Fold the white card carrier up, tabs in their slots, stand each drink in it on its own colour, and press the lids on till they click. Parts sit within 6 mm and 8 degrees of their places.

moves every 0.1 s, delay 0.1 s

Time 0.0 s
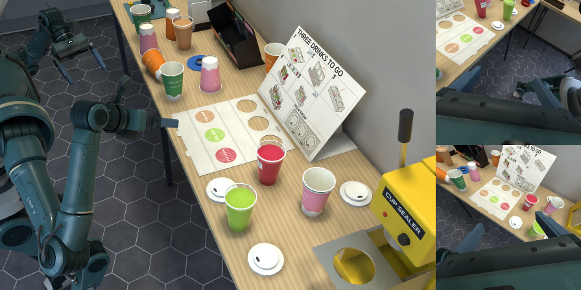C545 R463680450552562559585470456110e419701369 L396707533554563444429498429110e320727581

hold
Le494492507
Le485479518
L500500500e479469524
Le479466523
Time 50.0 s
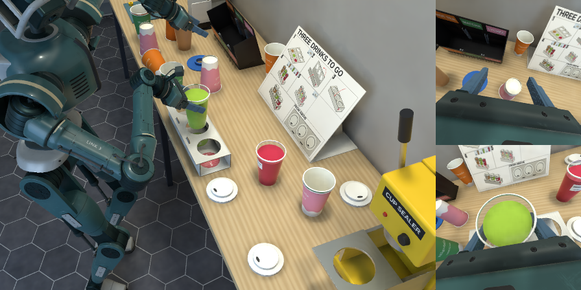C545 R484727524573562530538500408083e446713434 L485707608571565529538500407084e393675645

R499534500e510475492
R500528500e514467497
R500523500e513469501
R499516500e510476503
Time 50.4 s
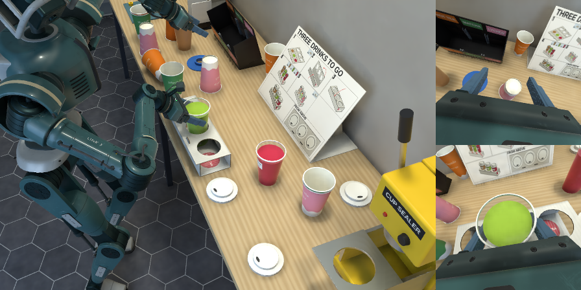C545 R484741524573562530538500408083e450702433 L485707608571565529538500407084e393675645

R499508499e506485502
hold
R499503499500500501500
hold
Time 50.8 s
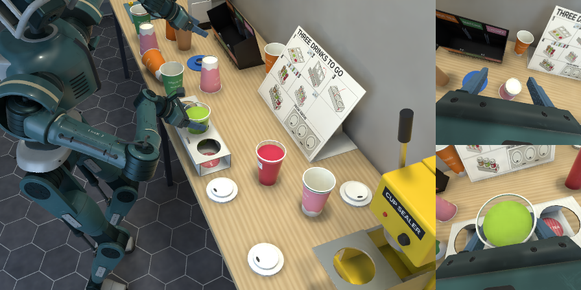C545 R484744524573561530539500408083e452698433 L485707609571565529538500407084e393676645

R500499500500500500500
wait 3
R500500500500500500513
hold
hold
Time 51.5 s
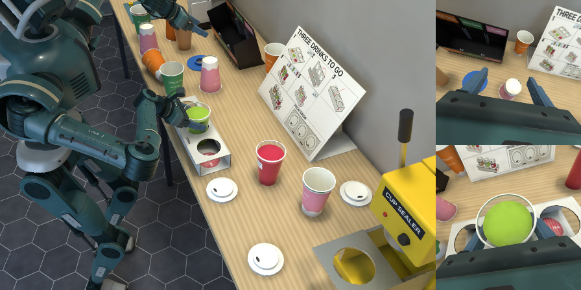C545 R484744524573561530538499408089e452698433 L485707608571565529538500407084e393676645

hold
R499500499
R491494496500500501500
R480485492
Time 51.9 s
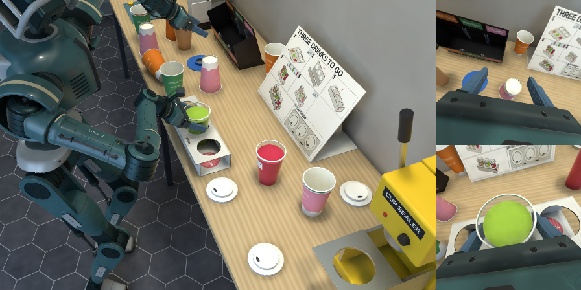C545 R484744524573561530539500408096e452698433 L485707608571565529538500407084e393676645

R472475488
R470469483500500500503e500484488
R479465475500501500500
R493465466500501500504
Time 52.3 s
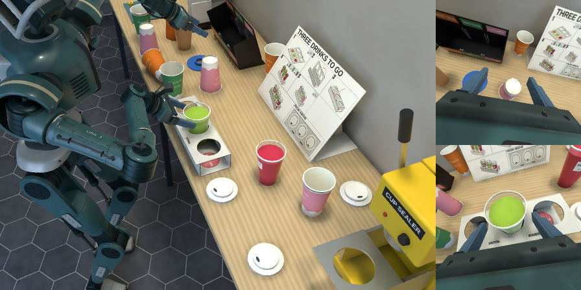C545 R472733518572562531539500408099e451692427 L485707608571565529538500407084e393676645

R512473460500502500500
R527483459
R538493462500502500500e477485459
R544499464500501500504e478487468
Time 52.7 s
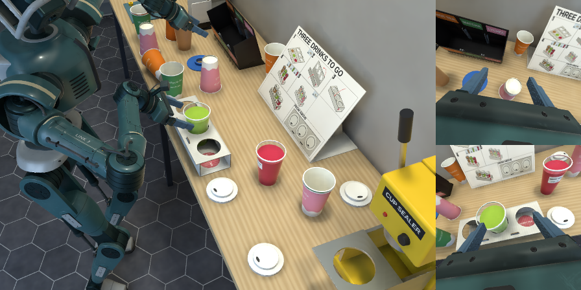C545 R479723502573562529537500407100e443685409 L485707608571565529538500407084e393676645

R546504467500501500500
R546506469500502500500
R546507470
R547506470500502499505e492498491
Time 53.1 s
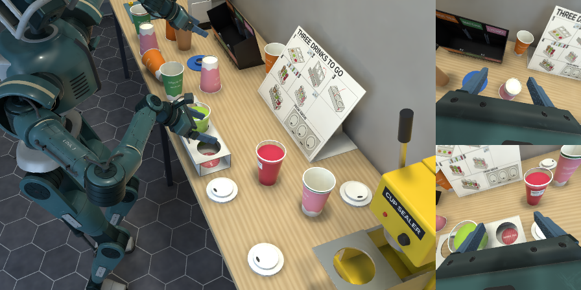C545 R498725489574562527534500406104e437683401 L485707608571565529538500407084e393676645

R545506470e495494494
R545505469500501500500
R538503473500501500500
R528501479
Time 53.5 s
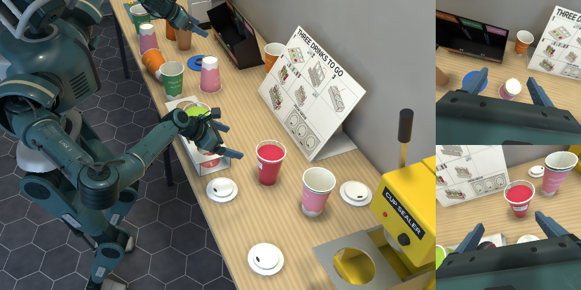C545 R517728477574562526533500406109e436682399 L485707608571565529538500407084e393676645

R515500488
R506500495500501500500
hold
hold
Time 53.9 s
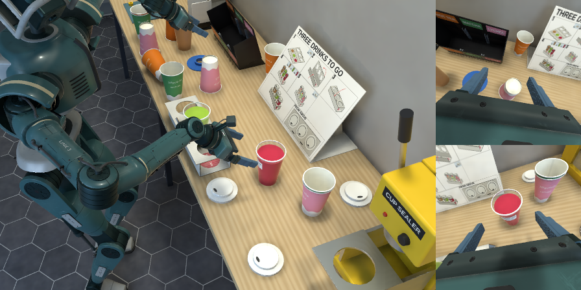C545 R523728472574562525532500405109e436682400 L485707608571565529538500407084e393676645

hold
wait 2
R499500501
hold
R500500501
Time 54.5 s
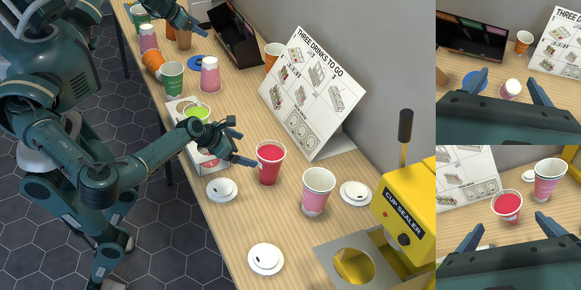C545 R522728473574562525532500405109e436682400 L485707608571565529538500407084e393676645

hold
hold
R509509503
R519518506
R526524509
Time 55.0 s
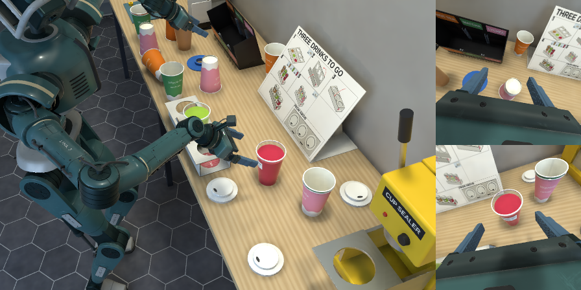C545 R525730474574562525532500405109e438684402 L485707608571564529538500407084e393676645

R529525510
R529525510e517509525
R528524509500500500493
R523519507
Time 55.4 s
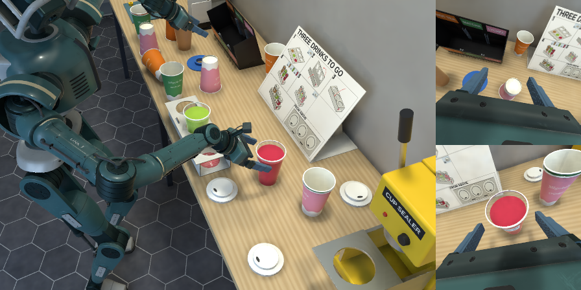C545 R537740478574562525532500405109e445688413 L485707608571565529538500407084e393676645

R516514505
R509507503
R504503501500500499475
R502502500
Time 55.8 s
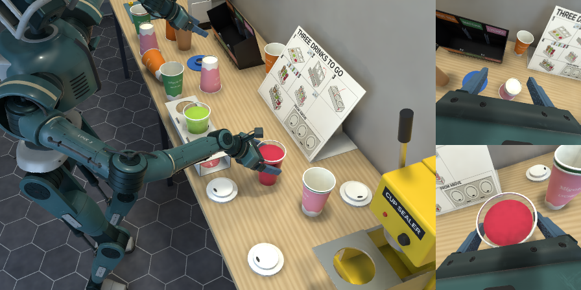C545 R543745480574562525532500405098e448690418 L485707608571565529538500407084e393676645

R501502500500500500500
R501501501
hold
hold
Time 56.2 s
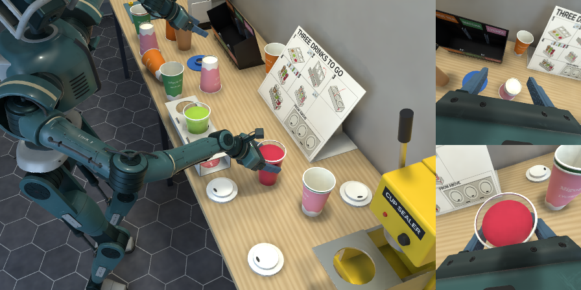C545 R543746480575562525532500405082e448690418 L485707608571565529538500407084e393676645

R500501501500500500493
R500501501500500500504
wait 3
R500487501
R500471501
R502453500
R500448500e500472494
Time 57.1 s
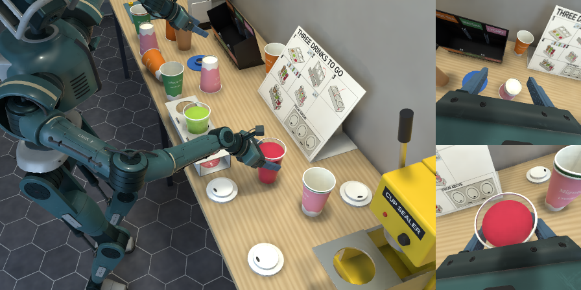C545 R543739480574562525532500405082e448686416 L485707608571565529538500407084e393676645

R500456500e499474495
R500469500
R500485499
R500492500
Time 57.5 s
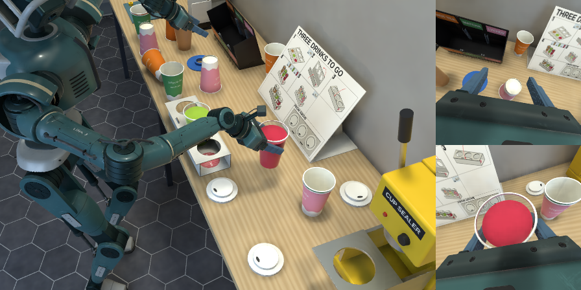C545 R543724480574562525532500405082e447678415 L485707608571565529538500407084e393675645

hold
hold
hold
R488498505500496500500
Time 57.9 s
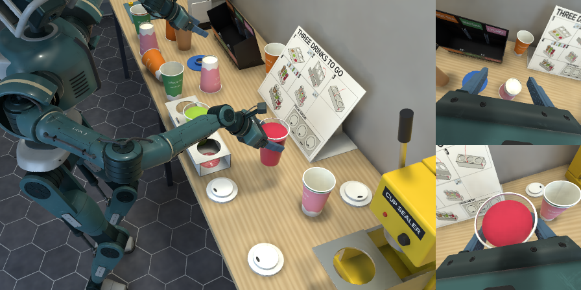C545 R543723480574562525532500405082e447678415 L485707608571565529538500407084e393675645

R475496511500491500500
R463493516500487499500
R456492519500484499500e486493478
R450492522500482500500e484490480
